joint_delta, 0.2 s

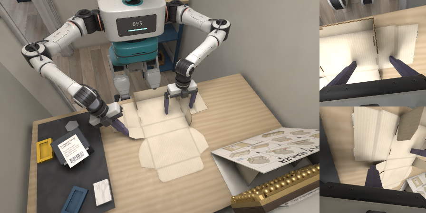R joints 93 46 -95 82 -75 61 -143, 596 -179 28, 26 42 -87, 1 90 44, 0. L joints 99 26 -99 87 -89 81 -120, 537 112 16, 15 0 -99, 1 100 0, 127. Torso joints 228. Base. Camera 938 -168 751, -50 21 -84, 31 95 6

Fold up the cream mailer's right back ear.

R441516548477582462430500 L483492486494487486502501 T498 B500500500
